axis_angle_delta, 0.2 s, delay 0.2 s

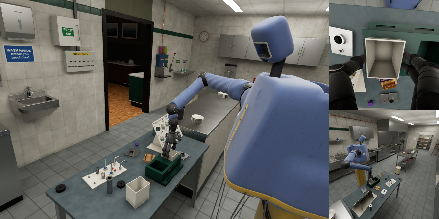R 548 -352 127, 0 0 -100, 23 97 0, 92, tips 0 -59 177, 15 56 178, -15 56 178. Base. Camera 250 842 921, 28 -90 -34, -94 -32 8

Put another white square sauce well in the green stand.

position: 0.1 0.0 0.0; gripper: 10.7; thumb: 0.0 -0.7 0.0; index: 0.0 0.8 0.0; middle: 0.0 0.8 0.0
base: 0.0 0.0 0.0
